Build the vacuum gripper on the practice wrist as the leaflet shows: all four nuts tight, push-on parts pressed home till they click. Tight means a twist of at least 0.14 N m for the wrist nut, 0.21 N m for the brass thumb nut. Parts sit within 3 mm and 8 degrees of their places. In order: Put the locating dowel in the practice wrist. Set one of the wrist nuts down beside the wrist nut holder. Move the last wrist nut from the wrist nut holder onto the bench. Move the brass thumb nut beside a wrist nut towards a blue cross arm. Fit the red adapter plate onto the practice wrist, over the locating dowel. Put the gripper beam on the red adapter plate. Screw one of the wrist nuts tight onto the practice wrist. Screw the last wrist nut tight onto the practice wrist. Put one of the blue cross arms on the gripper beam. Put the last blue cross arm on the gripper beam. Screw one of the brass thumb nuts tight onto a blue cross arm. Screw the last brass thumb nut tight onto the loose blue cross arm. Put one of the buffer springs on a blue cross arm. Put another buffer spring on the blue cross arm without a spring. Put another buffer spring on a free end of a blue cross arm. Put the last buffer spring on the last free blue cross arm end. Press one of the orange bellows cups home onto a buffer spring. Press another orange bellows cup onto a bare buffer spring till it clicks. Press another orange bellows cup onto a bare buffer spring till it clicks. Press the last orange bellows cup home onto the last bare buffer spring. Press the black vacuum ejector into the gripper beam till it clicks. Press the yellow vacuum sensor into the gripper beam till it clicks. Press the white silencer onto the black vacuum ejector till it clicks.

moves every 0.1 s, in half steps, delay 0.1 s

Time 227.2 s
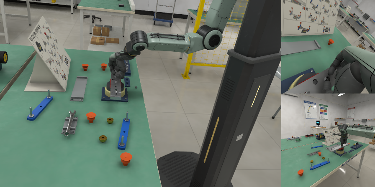C528 R481631539498600504431496572009t522536629i523576631m508553589r487549579e589570544

R498500501499438503500
R498500501499444503500
R498500501498448501500
R498500501498452501500
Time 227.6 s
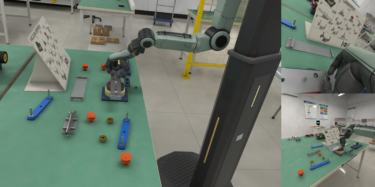C528 R481631539496600503408495539009t522537629i523576631m508553589r487549579e596571547

R498500501498454501500
R497500499498454501500
R497500499498454501500
R497498499498454501500
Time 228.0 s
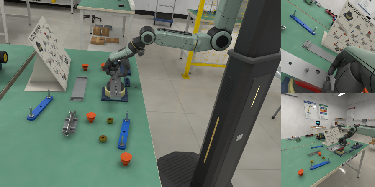C528 R480631539496600501400496504009t522537629i523576631m508553589r487549579e598571547

R497498499498454501500
R500500500498454501500
R500500500498452501500
R497498499498448501500
